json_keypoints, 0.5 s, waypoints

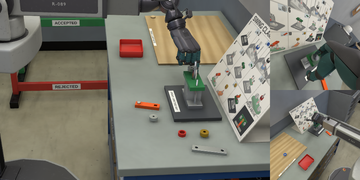R 697 -21 979, 0 -1 -100, 63 -78 0, 39, tips 15 9 122, 15 89 122, 7 36 87, -8 31 78, -18 32 70. Camera 589 -1377 1661, -5 86 -50, 100 7 3
{"arm": {"points": [697.2, -20.8, 1099.0, 678.5, 1.5, 978.9, 715.8, -44.4, 979.1], "thumb": [15.2, 8.5, 121.6], "index": [15.2, 89.0, 122.2], "middle": [6.6, 36.3, 86.8], "ring": [-8.5, 31.1, 78.4], "little": [-18.3, 32.2, 70.2]}}

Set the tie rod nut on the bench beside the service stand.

{"arm": {"points": [704.0, -24.1, 1099.2, 683.1, -4.6, 979.1, 719.4, -49.2, 979.3], "thumb": [15.1, 8.4, 121.6], "index": [15.3, 82.8, 122.8], "middle": [6.6, 36.2, 86.9], "ring": [-8.4, 30.5, 77.2], "little": [-18.1, 32.3, 70.6]}}
